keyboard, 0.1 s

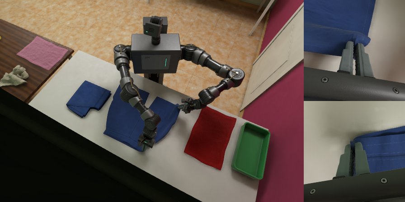R -46 1231 239, -21 89 -41, -90 0 44, 5. L 232 1193 558, -50 82 27, 44 -3 90, 6. Base. Camera 1272, 1 89 45, 100 -1 0

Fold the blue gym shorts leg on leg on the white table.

R> a2 r1 w1 x1 L> a9 r10 w4 i1
